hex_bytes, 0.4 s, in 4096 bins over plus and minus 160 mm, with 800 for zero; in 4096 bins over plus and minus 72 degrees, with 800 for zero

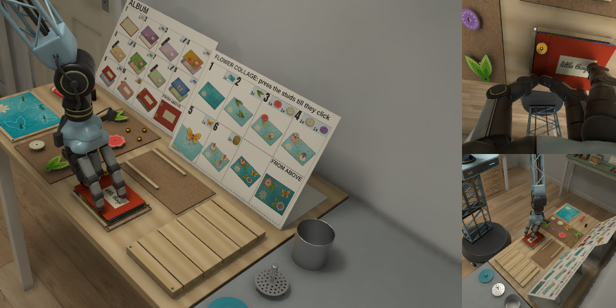R -274 792 952, 0 100 0, 75 0 -66, 0, tips 0 -11 172, 30 98 175, 0 9 174, -30 95 176. Base. Camera 1666, 6 59 81, 100 -10 0

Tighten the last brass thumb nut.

7FC7FB8017FD7F1BEFFFF800800800800800800800800800800800800800800800
